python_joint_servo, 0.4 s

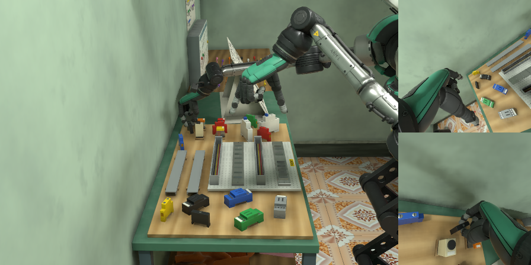R joints 79 33 -70 51 44 -62 52, 723 -330 57, 0 0 -100, 88 -47 0, 0, tips 10 39 122, 23 55 125, 6 44 69, -10 40 61, -21 39 55. L joints 84 61 -46 118 69 -97 46, 494 235 306, 0 0 -100, -100 0 0, 72, tips 15 12 123, 16 -106 124, 6 -44 74, -10 -40 66, -22 -39 60. Torso joints 231. Base. Camera 529 1253 664, 9 -92 -38, -100 -8 -5
right.servo_j([1.385, 0.572, -1.217, 0.889, 0.760, -1.084, 0.900])
right.gripper.move(0.000)
right.move_thumb(0.010, 0.039, 0.122)
right.move_index(0.023, 0.055, 0.125)
right.move_middle(0.006, 0.044, 0.069)
right.move_ring(-0.010, 0.040, 0.061)
right.move_little(-0.021, 0.039, 0.055)
left.servo_j([1.460, 1.063, -0.804, 2.053, 1.196, -1.697, 0.806])
left.gripper.move(0.072)
left.move_thumb(0.015, 0.012, 0.123)
left.move_index(0.016, -0.106, 0.124)
left.move_middle(0.006, -0.044, 0.074)
left.move_ring(-0.010, -0.040, 0.066)
left.move_little(-0.022, -0.039, 0.060)
torso.move(0.231)
base.move(0.000, 0.000, 0.000)

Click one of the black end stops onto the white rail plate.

right.servo_j([1.448, 0.675, -1.206, 1.110, 0.831, -1.196, 0.844])
right.move_thumb(0.022, 0.055, 0.117)
right.move_index(0.020, 0.037, 0.117)
right.move_middle(0.006, 0.044, 0.064)
right.move_ring(-0.010, 0.041, 0.058)
right.move_little(-0.021, 0.040, 0.052)
left.servo_j([1.458, 1.063, -0.805, 2.053, 1.195, -1.695, 0.806])
left.move_middle(0.006, -0.044, 0.075)
left.move_ring(-0.011, -0.040, 0.067)
left.move_little(-0.021, -0.039, 0.060)
